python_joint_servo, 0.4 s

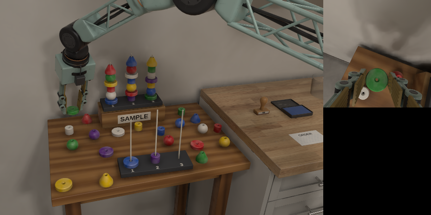R joints -38 70 50 -12 40 32, 981 681 100, 35 10 -93, 24 -97 -1, 52. Torso joints 253. Base. Camera -197 729 720, 83 -30 -47, -31 -95 5
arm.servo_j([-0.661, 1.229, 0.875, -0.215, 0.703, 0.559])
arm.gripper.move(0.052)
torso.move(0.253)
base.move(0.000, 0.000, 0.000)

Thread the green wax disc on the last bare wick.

arm.servo_j([-0.664, 1.049, 1.165, -0.310, 0.652, 0.789])
arm.gripper.move(0.044)
